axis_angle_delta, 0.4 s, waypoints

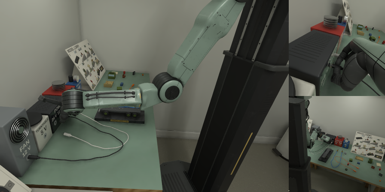R 675 -164 793, 39 -23 -89, -28 -95 13, 0, tips 22 42 128, 25 66 131, 8 54 77, -14 52 68. Base. Camera 524 531 1263, -28 -85 -46, -96 27 9

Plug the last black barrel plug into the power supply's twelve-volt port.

position: 1.3 -0.2 0.2; rotation: 0.07 -0.84 0.53 0.3; thumb: 0.4 2.0 -1.1; index: 0.4 -2.0 -1.3; middle: 0.0 0.0 -0.1; ring: 0.0 0.0 0.0
base: 0.0 0.0 0.0
